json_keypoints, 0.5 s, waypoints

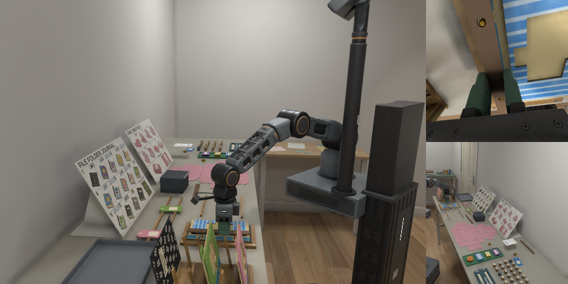R 123 607 51, 1 -1 -100, 69 -72 1, 21. Base. Camera -604 1317 581, 72 -65 -22, -67 -74 1
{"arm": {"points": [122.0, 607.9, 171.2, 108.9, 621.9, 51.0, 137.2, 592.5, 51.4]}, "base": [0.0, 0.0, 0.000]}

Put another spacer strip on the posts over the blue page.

{"arm": {"points": [110.3, 620.0, 150.7, 111.2, 619.8, 29.7, 132.4, 597.7, 33.9]}, "base": [-0.1, 0.0, 0.000]}
